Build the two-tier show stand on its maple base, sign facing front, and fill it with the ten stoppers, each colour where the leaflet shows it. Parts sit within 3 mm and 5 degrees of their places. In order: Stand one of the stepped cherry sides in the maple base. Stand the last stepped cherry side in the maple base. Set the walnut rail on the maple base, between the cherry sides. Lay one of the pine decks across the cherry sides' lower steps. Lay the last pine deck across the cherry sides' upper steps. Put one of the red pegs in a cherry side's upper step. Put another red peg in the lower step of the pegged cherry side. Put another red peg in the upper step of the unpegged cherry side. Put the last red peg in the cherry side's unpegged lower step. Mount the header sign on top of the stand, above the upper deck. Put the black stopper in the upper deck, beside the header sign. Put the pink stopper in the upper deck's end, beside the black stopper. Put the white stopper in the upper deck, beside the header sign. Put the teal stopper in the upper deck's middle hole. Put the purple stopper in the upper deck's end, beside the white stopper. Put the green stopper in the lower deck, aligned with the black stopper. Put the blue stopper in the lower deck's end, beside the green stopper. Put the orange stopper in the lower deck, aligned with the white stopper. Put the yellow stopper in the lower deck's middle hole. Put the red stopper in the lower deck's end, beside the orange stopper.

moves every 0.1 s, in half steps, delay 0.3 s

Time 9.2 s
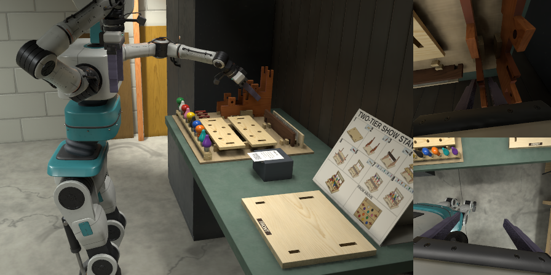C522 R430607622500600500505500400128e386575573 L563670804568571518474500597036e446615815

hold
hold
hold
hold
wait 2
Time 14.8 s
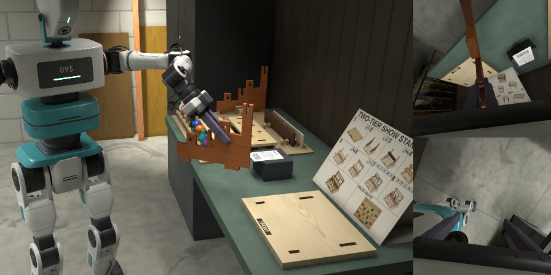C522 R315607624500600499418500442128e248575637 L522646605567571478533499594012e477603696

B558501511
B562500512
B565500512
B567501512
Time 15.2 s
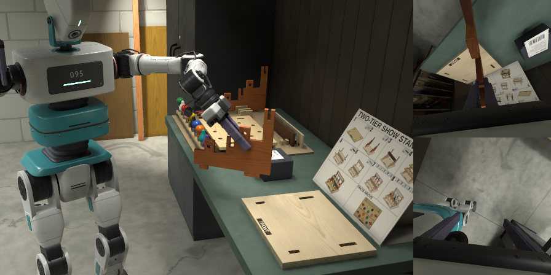C522 R331607605500600499420500440128e263575617 L538646592567571480529499596012e489603682

B569501513
B569501513
B569501513
B567501512
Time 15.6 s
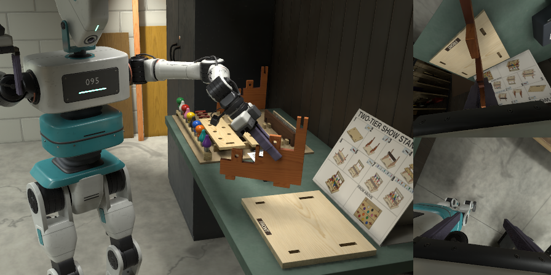C522 R352607581500600500422500437128e283575590 L560646575568571483526499597012e507603664

B565501512
B562501512
B558500511
B553500510
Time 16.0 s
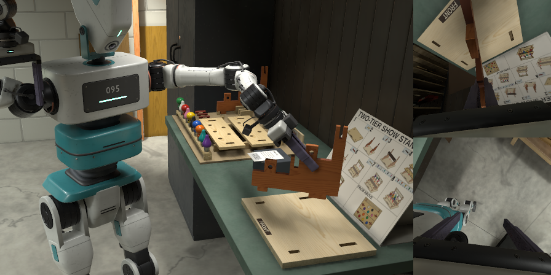C522 R373607559500600500425500434128e306575563 L580646561568571485522499598012e527603645

B548500509
B542500508
B535500506
B528501505
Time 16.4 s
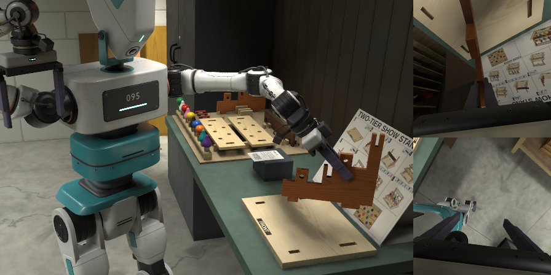C522 R393607538500600500427500432128e327575540 L601647547569571488519499598012e545603630

B521501504
B513500503
B506499501
hold
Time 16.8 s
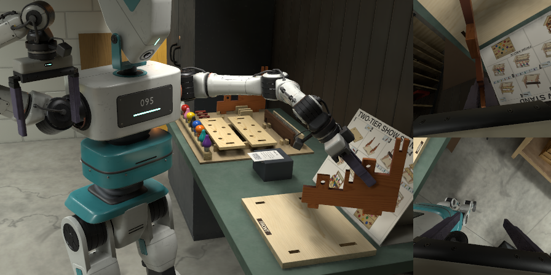C522 R407607525500600500429500430128e340575527 L615647539569571490516498599012e556603621

hold
hold
hold
hold
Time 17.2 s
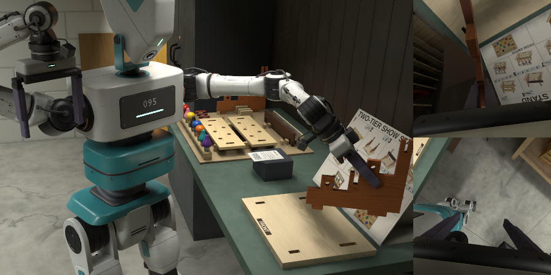C522 R409607523500600500429500430128e343575523 L616646538569571490516499599012e559603619

hold
L486510495500490500500
L471526488500480500500
L457538483502474500500
L450542481504468499500
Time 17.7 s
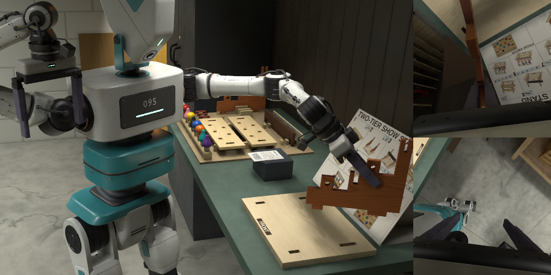C522 R409607524500600500429500430128e343575524 L616646538569571490516499599012e558603619

L448546479504466499500
L448548479501468498500
L458548485500474498500
L471542490500482500500
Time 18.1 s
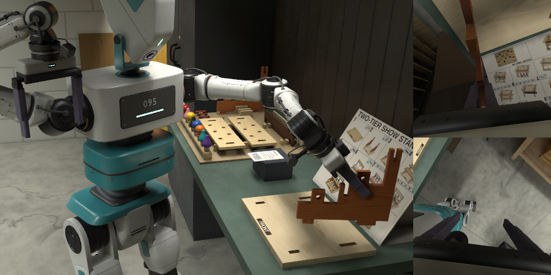C522 R409607524500600499429500430128e343575523 L608654535570571504497497600012e553607606

L486524495
hold
L500498500500500500500
hold
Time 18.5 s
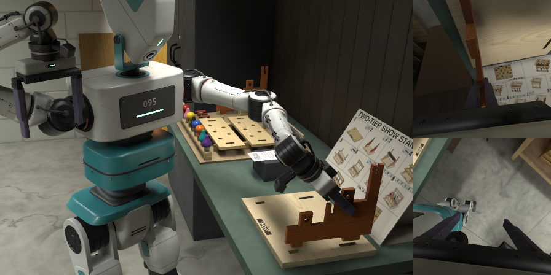C522 R409607523500600499429500430128e343575524 L599665531568571519476497597012e543613593

hold
L498502500496500499500
L497506505493500497500
L499508504496500499500
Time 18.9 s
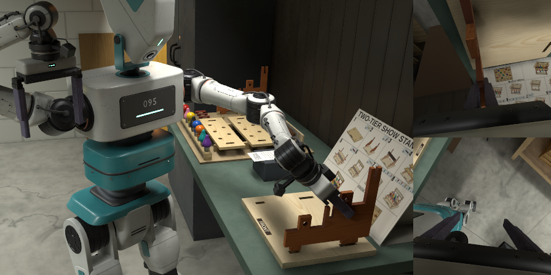C522 R409607524500600499429500430128e343575523 L599666531568571520475496597012e542613592

L500508502
L498510500
L498510500
L500506500
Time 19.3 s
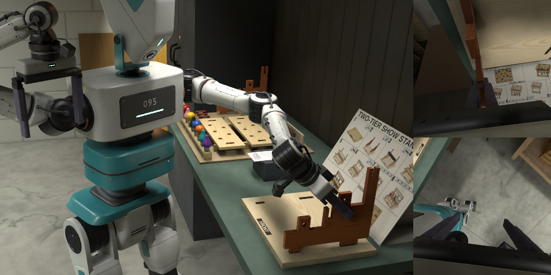C522 R409607524500600500429500430128e343575523 L598667531569571517476500597012e545614594

hold
hold
hold
L500504500
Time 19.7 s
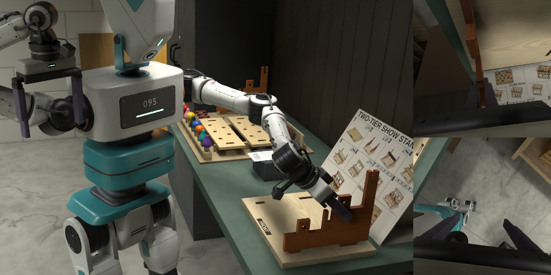C522 R409607523500600500429500430128e343575523 L598669531569571518475500597012e544615594

L500510498
L500512498
L500508500
hold
hold
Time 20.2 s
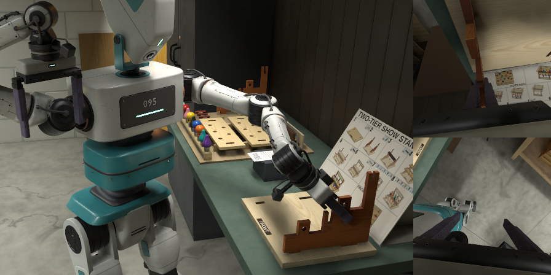C522 R409607524500600500429500430128e343575523 L598670531568571517475500597012e544616594

L500502500500500500524
hold
hold
hold
hold
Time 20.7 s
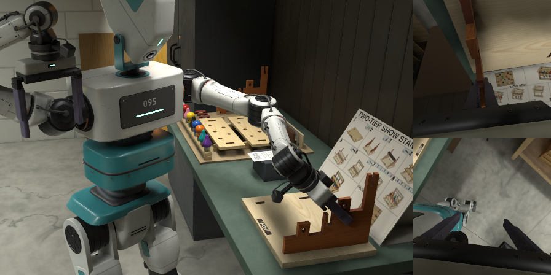C522 R409607524500600499429500430128e343575523 L598671531569571517476500597012e544616594

L500500500
L498498499
L482480494
L463458490
L449438492498500500500
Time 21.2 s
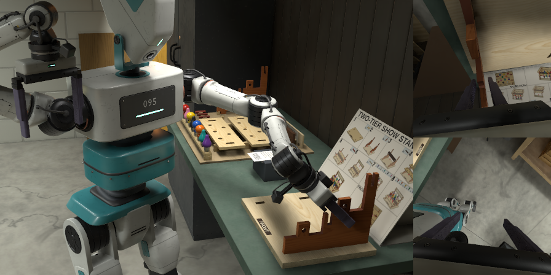C522 R409607524500600500429500430128e343575523 L598671531569571517476500597036e544616594

L449424502498496500500e501458504
L464424531493488504500e518454523
L479438560487482507500e537460551
L494464586483478506500e550466574
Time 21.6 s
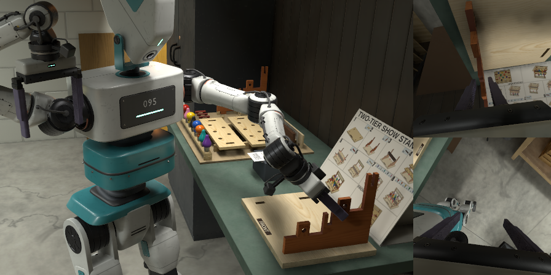C522 R409607523500600500429500430128e343575523 L591663530569571517476500597036e544612593

L501488598479474507500e552462590
L504504602479470507500e543458597
L508510603479470507500e534458601
L514510602479472505500e526462603
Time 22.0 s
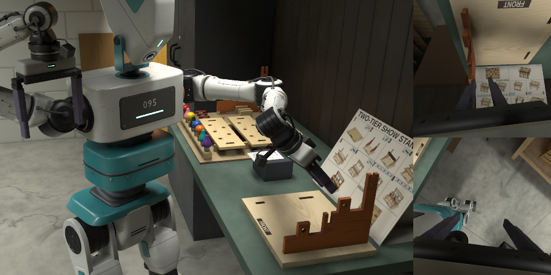C522 R409607523500600500429500430128e343575524 L585650538565574517467507594036e551604604

L516512601479472505500e523482606
L520510600476470504500e519504606
L521508598478470501500e513514608
L525508597477472499500e504518606
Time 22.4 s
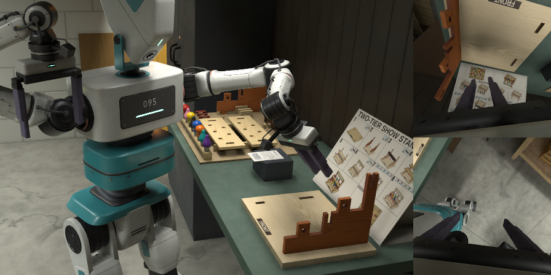C522 R409607523500600500429500430128e343575523 L587651563559579516446523581036e559595626

L525508597479472499500
L527508596479472497500
L527506596478472495500
L525506597480472494500
